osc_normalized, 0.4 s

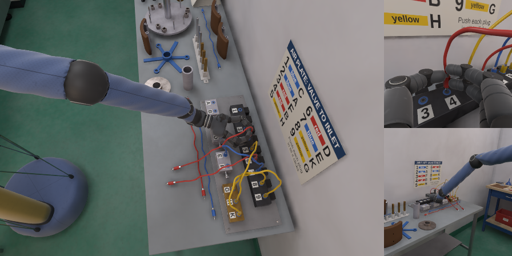R 248 -1306 90, -15 -98 -11, -99 16 -5, 1, tips 0 -15 160, 15 5 160, -15 12 161. Base. Camera -252 -1130 1041, 46 7 -88, 13 -99 -1

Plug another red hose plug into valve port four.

[-0.004, -0.005, -0.012, 0.000, 0.000, 0.000, 1.00, 0.000, 0.000, 0.000, 0.000, 0.000, 0.000, 0.000, 0.000, 0.000, 0.000, 0.000, 0.000]
